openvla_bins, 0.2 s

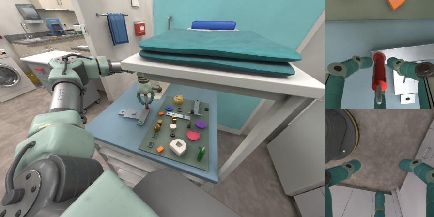R 483 423 148, 0 77 64, 81 38 -45, 70, tips 0 -43 147, 38 22 147, -37 21 147. L -100 -32 686, 0 77 64, 19 63 -75, 28, tips 0 22 146, 19 -11 146, -19 -11 146. Base. Head 34 40. Camera 476, 0 -76 -65

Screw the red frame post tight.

128 128 128 128 128 128 126 128 128 128 128 128 128 128 128 128 128 128 127 128 65 75 50 128 128 128 128 128 128 128 128 128 128 128 128 128 128
